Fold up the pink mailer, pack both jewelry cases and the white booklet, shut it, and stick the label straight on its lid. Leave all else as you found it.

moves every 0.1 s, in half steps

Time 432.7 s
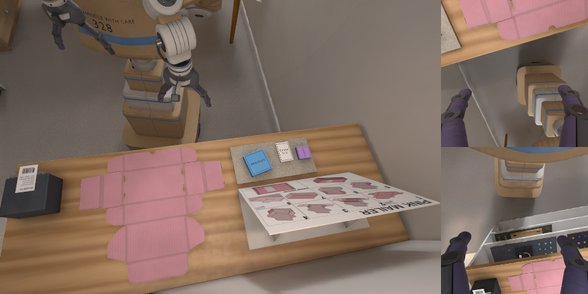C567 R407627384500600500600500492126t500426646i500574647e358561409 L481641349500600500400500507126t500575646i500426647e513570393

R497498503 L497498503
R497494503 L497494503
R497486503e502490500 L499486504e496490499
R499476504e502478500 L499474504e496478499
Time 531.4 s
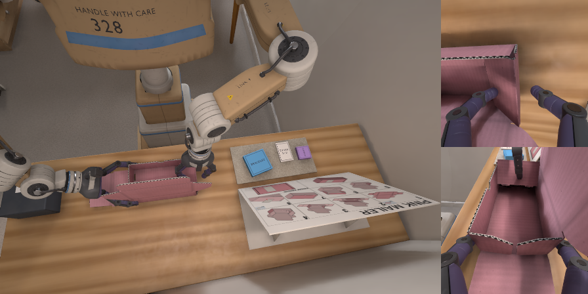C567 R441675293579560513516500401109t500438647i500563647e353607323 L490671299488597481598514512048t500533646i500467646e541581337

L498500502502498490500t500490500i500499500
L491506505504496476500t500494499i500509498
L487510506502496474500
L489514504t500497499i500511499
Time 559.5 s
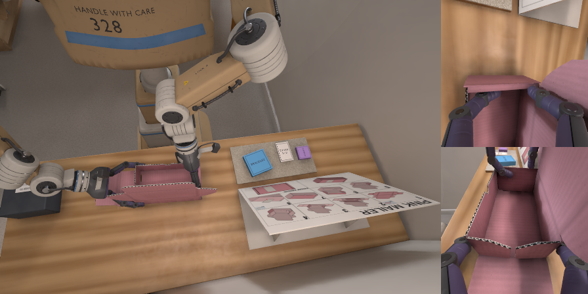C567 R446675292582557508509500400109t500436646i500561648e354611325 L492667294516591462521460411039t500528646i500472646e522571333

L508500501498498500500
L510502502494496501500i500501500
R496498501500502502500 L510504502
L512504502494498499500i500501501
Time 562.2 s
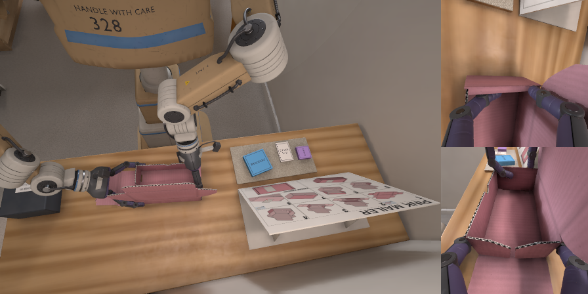C567 R447675292582557507508500400109t500435646i500561648e355611325 L493668294516590459523456413039t500529646i500473646e522571333

Ri500477502
L506508501502502498500i500500501
Ri500475502
hold
R502498502500500500500 Lt500498500
Li500499501
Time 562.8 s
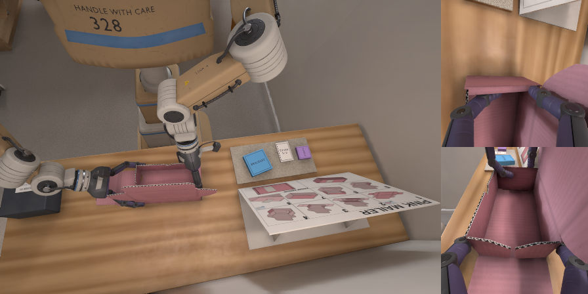C567 R447675292582557507508500400109t500435646i500561648e355611325 L493668294516590459523456413039t500529646i500473646e522571333

hold
hold
R502498502
Lt500498501i500499501
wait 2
Rt500513502i500476502 Li500498500
Rt500506501i500489501 Lt500498500
Rt500499500i500501500 L504510503504502499500
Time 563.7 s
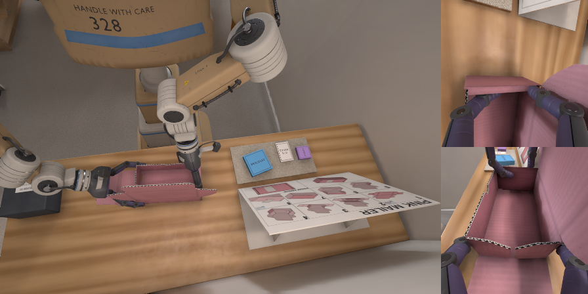C567 R447676292582557507508500400110t500434646i500561648e355611325 L493668294516589458523455413040t500529646i500472647e522571333

Rt500498500i500502500 Lt500498500
Rt500498500i500503500
hold
Ri500499500
L504514503506502501500
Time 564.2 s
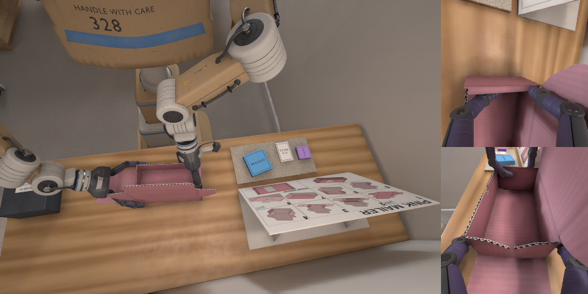C567 R447676292582557507508500400116t500431645i500564648e355611325 L493668294517589458522455413040t500529646i500472647e521571333

L503516505i500498500
Rt500501501 L501520504506502499500t500497501
L501522504
Li500497501
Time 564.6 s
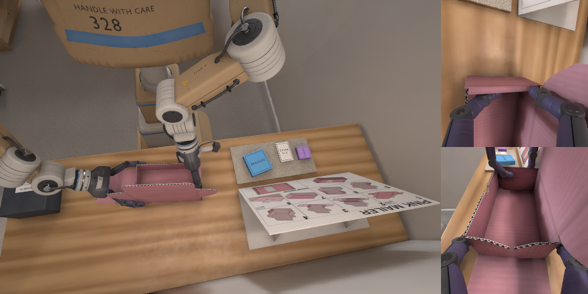C567 R447675292582557507508500400114t500431646i500562648e355611325 L493668294517589458521455413040t500530646i500473646e521572333

Lt500496501
Lt500495501
Rt500502500 Li500496501
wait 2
R502498498 Lt500495500
hold
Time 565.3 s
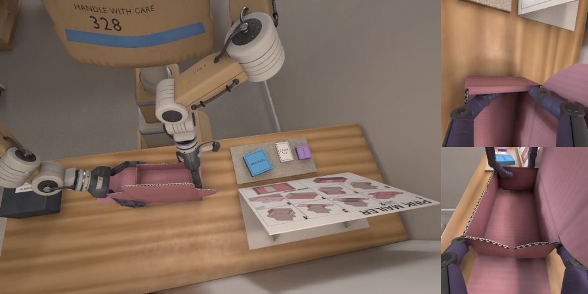C567 R447676292582557507508500400115t500431646i500562648e355611325 L493668294517589458522455413040t500529646i500472647e521572333

Lt500494500
L501522504
Rt500503501
Li500496500
Rt500501501i500502500 L501518504
L504514503t500494500
L504508503506502503500
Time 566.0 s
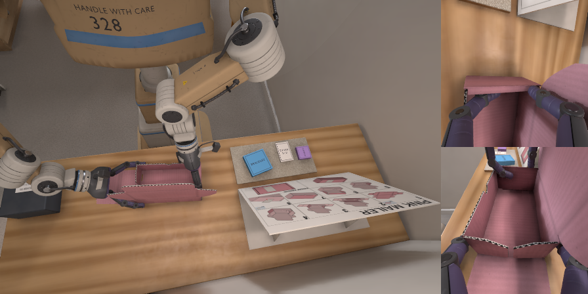C567 R447676291582557507508500400118t500430646i500564648e355611324 L493668294517589458522455413041t500528646i500471646e521572333

L506504503504500503500i500497501
L506502503
hold
L503502505i500500501
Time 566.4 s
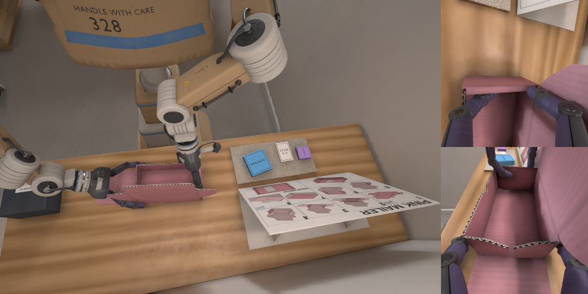C567 R447676291582557507508500400117t500430646i500564648e355611325 L493668293516589458522456413041t500527646i500469647e522571333

Rt500502501 Lt500497500i500501500
hold
Ri500497501
Rt500504501i500496502 Lt500498500i500502500
Li500502499
Ri500495502
Ri500494502 Lt500498499i500502499
Rt500504501i500493502 Li500503499
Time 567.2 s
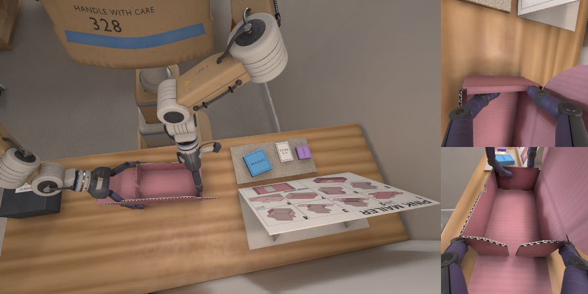C567 R447676291582557507508500400121t500430646i500567648e355611325 L493668294517590459522456413040t500527647i500471647e522571333

R501498504i500493502 Lt500499499
Ri500492502
hold
Ri500492502 Li500503500
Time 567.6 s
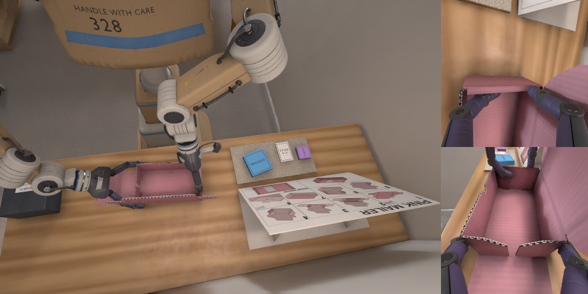C567 R447676292582557507508500400119t500430646i500566648e355611325 L493668294516590459522456413040t500528646i500471646e522571333

Ri500492502
L504502503
Ri500491502 L504506503
Rt500504501 L503510505
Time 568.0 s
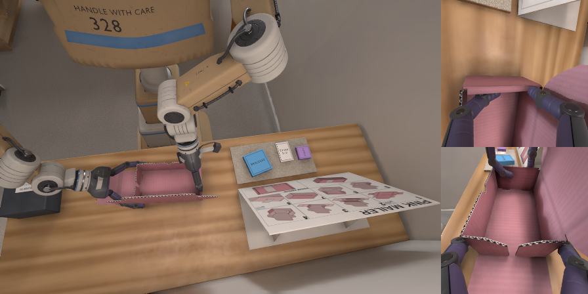C567 R447676292582557507508500400119t500430646i500565648e355611325 L493668294516590459522456413040t500528646i500472647e522571333

L501514504
L501516504504502501500
Ri500491502 L503516505506502499500t500497501
L503518505
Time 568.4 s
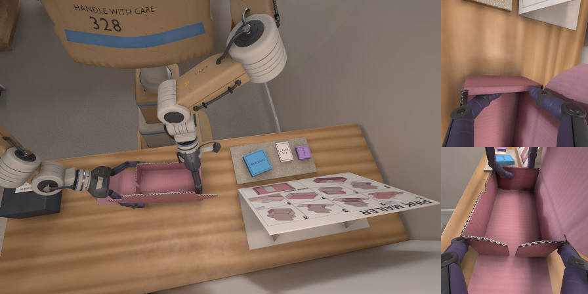C567 R447676292582557506508500400118t500431646i500565648e355611325 L493669294517589458521456413040t500530645i500473646e521572333

hold
hold
Lt500495501i500500499
Ri500491502 Li500499500
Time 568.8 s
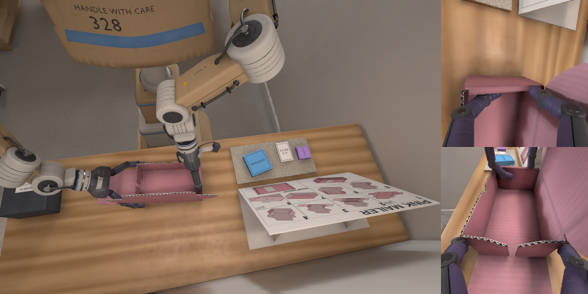C567 R447676292582557506508500400118t500430646i500565648e355611325 L493669294517589458521455413040t500530646i500474646e521572333

hold
Rt500506502i500496501 L504516503t500495500
Rt500512503i500488502 L502508500506498503500t500494500
Rt500519503i500477503 L500498500503496505500i500499500
Rt500520503i500472503 L496488499497492508500
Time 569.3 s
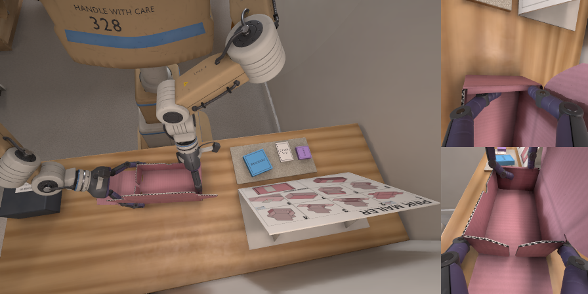C567 R447676292582557507508500400113t500434647i500563648e355611325 L493668294517589458523455414038t500528646i500472646e521572333

Rt500518502i500473502 L491480503493490507500
Rt500517502 L491480505493492505500
Lt500503500
Ri500474502 Lt500504500
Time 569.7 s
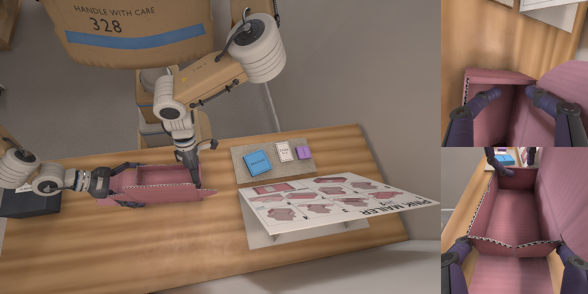C567 R447676292582557507508500400109t500436647i500562648e355611325 L491666293516588455529452417036t500525646i500472646e521571333

hold
L500496502499504504500t500493500i500506500
R496496501500498502500 L488496496493524531500t500487500i500512500
R490496500 L473492490487544559500t500487499
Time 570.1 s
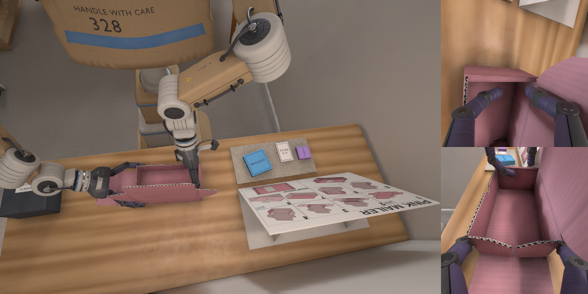C567 R446676292582557507509500400109t500436647i500562648e355611325 L489666293506588453527454416027t500521646i500477647e528571334

R488496500500496500500 L474490496498538552500t500494500i500512500e631512530
R486496500500492500500 L474496508522520530500t500495500i500505500e545502513
R480498501500492500500 L469506516538510514500i500505500
R482496499498492500500 L473510516541506508500t500496498i500505498
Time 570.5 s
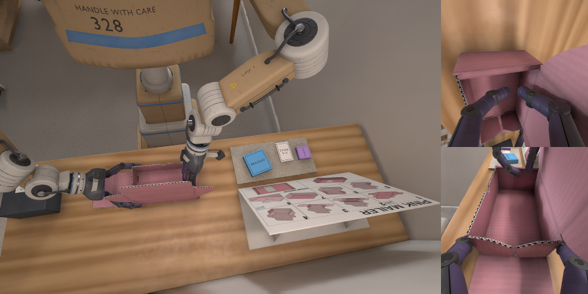C567 R443675291581557511513500401109t500436647i500562648e355609324 L483666293475590465522470407009t500512646i500486647e542571337

R486498502500494500500 L483514516534506505500t500499500i500502500
R492498501500494500500 L490510511522504503500i500501500
L497506508
L499502504
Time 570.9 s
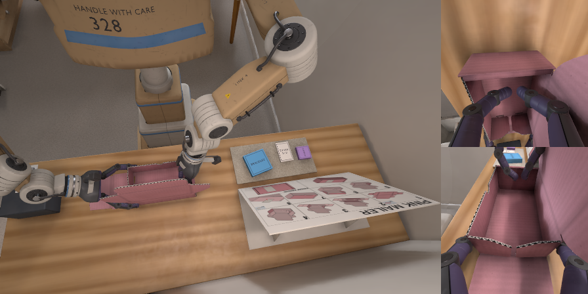C567 R441676291581557514517500401109t500436647i500562648e355608323 L480669296472594481520487403006t500511646i500489646e538573336

hold
hold
hold
hold
Rt500509501i500484502 L496514501506500501500t500495500i500504501
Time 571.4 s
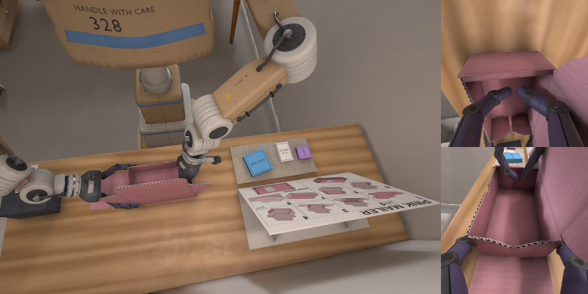C567 R441676291581557514517500401109t500436647i500562648e355608323 L480669296472594482520487403005t500511646i500489646e538573336

Rt500502500i500497500 L490532498510500503500
Rt500498500i500502500 L492546499508500501500t500494500i500505500
R500496502t500497500i500504500 L498550502t500497499i500505498
R492494501t500492500i500508499 L500546502t500487493i500520489
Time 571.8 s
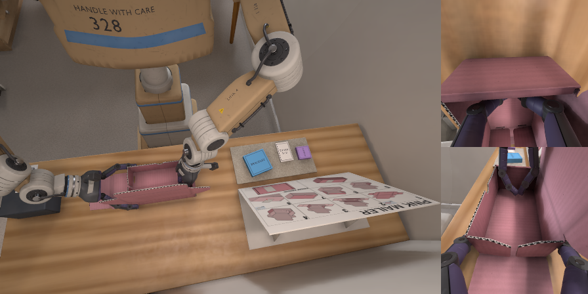C567 R441676291581557514517500401118t500432646i500567648e355608323 L478679295472595487520492402000t500506646i500493647e534580335

R482492499500498498500t500488498i500514496 L502540502t500476485i500535477
R472490498501498494500t500491498i500514495 L503526505t500470479i500542467
R464490495501500492500t500495498i500506497 Li500542468
R458486496501500494500t500499500i500499500 Li500541469
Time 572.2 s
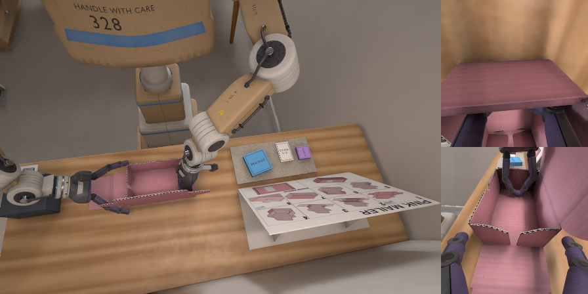C567 R434674290583554515517500402126t500422644i500579644e353607323 L478680295471595485520491402000t500504644i500494645e533583335

R450480496i500497501
R444472497t500501500i500499501
R441470499 Lt500472481
R462478500
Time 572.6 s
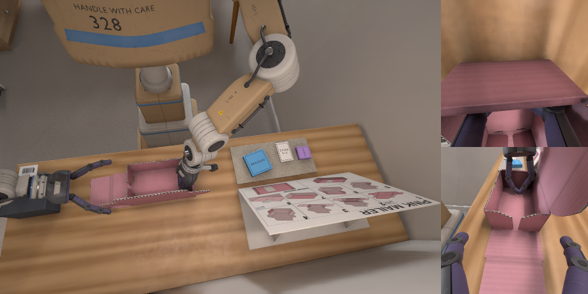C567 R422669289583553514517499402126t500423644i500577645e345603325 L478680295471595485520491402000t500504644i500494645e533583335

hold
hold
hold
R494490501485484506500t500506502i500493502
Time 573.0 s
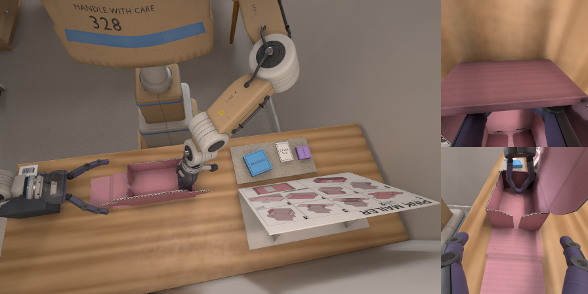C567 R422669289583554515518499402126t500423644i500577645e345602326 L478680295471595485520491402000t500504644i500494645e533583335

R486484498466468511500t500513502i500487502
R480476497449454516500
R476474498442448520500t500511500i500488500
R474474498440446523500t500508500i500490500
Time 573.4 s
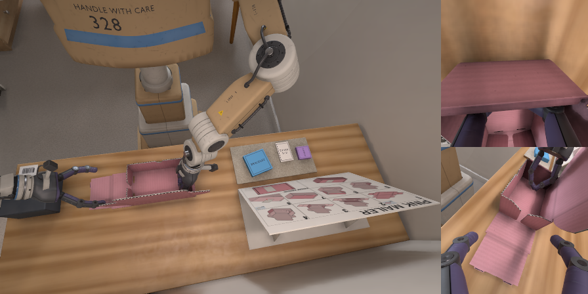C567 R416664288570569518551469420107t500438646i500561647e344593322 L478680295471595485520491402000t500504644i500494645e533583335

R476478498440444523500t500506500i500490500
R482488499438444523500t500505500i500489500
R486500500440444521500t500505500i500489500e497460493
R490504502440444521500t500507500i500489500
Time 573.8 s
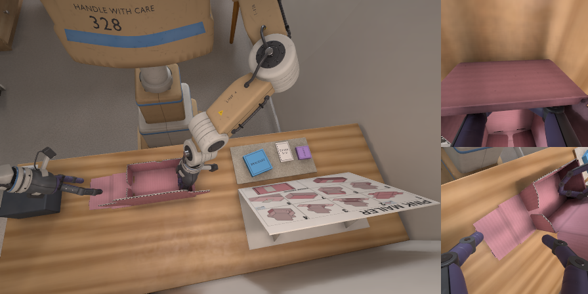C567 R412664287553585508581453467086t500445646i500548647e343583321 L478680295471595485520491402000t500504644i500494645e533583335

R490506502440446521500t500508500i500489500
R490508502440446521500t500508500i500489500
R490514502442448520500t500508500i500489500
R490534498461464514500t500507500i500488500
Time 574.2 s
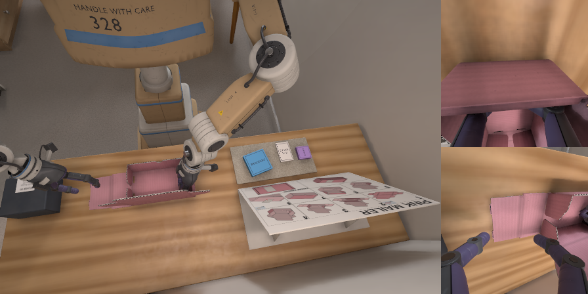C567 R409667287541590489590461519063t500456646i500536647e340580322 L478680295471595485520491402000t500504644i500494645e533583335

R490552497t500508500i500488500
R494540497496498501500t500510500i500487500
Rt500512500i500494500
Rt500512500i500495500
